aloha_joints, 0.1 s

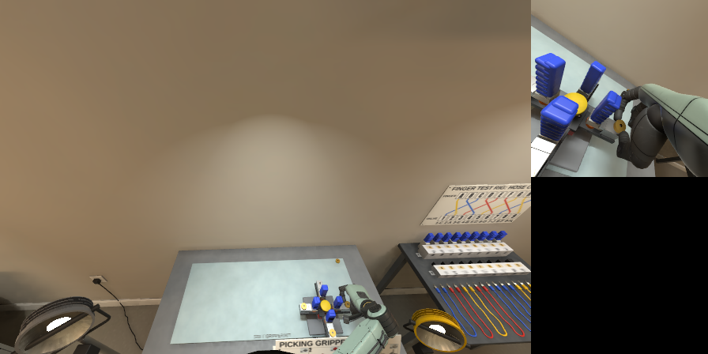R joints 52 10 77 31 -65 -58, 482 -335 111, 0 0 -100, 100 -2 0, 3, tips 10 40 129, 35 71 131, 8 54 89, -13 48 80. Torso joints 835. Base. Camera 117 6 1071, 80 5 -60, 7 -100 0
[0.900, 0.180, 1.337, 0.538, -1.126, -1.016, 0.03, 0.010, 0.040, 0.129, 0.035, 0.071, 0.131, 0.008, 0.054, 0.089, -0.013, 0.048, 0.080, 0.835, 0.000, 0.000, 0.000]

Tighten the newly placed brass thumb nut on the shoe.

[0.900, 0.179, 1.337, 0.538, -1.126, -1.016, 0.02, 0.017, 0.040, 0.128, 0.029, 0.070, 0.129, 0.008, 0.054, 0.089, -0.013, 0.048, 0.080, 0.835, 0.000, 0.000, 0.000]
